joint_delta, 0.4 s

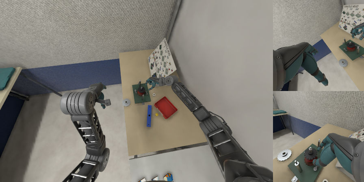R joints 31 33 -36 76 71 -50 0, 605 -172 146, -15 45 -88, 95 33 0, 24, tips 15 20 124, 15 74 126, 6 43 74, -10 40 66. L joints 17 -7 -16 134 -13 -116 7, 451 140 380, 0 0 -100, -100 0 0, 96, tips 15 12 123, 21 -106 124, 4 -106 125, -13 -107 122. Torso joints 554. Base. Head -9 63. Camera 223 -9 848, 45 -7 -89, -15 -99 0

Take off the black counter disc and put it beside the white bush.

R541451475488447491558501t500500500i500500500m500500500r500500500 L500500500501500500500500 B500500500 E500500
